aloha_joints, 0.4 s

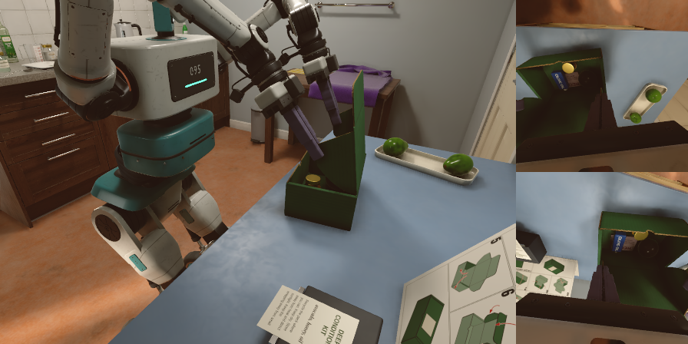R joints 143 20 -127 119 -93 57 98, 501 -91 171, 62 -2 -79, 4 100 1, 2. L joints 132 30 -115 108 -81 71 75, 504 116 181, 42 1 -91, -4 100 0, 2. Torso joints 259. Base. Camera 611 -674 438, -34 81 -48, 92 39 1
[2.304, 0.521, -2.010, 1.889, -1.409, 1.233, 1.317, 0.02, 2.492, 0.352, -2.222, 2.082, -1.627, 0.987, 1.707, 0.02, 0.259, 0.000, 0.000, 0.000]

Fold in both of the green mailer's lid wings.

[2.304, 0.501, -2.138, 2.148, -1.906, 1.115, 1.801, 0.03, 2.353, 0.237, -2.288, 2.237, -2.207, 1.160, 2.279, 0.03, 0.258, 0.000, 0.000, 0.000]
